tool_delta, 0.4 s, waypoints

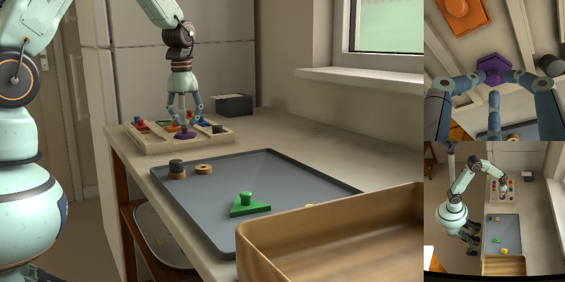R -92 253 1178, 0 100 0, 86 0 -52, 30, tips 0 -23 146, 20 11 146, -20 11 146. Base. Camera 321, -1 26 97, 100 5 0

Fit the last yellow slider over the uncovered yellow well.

R459556477500500481505t500498500i502502500m498501500
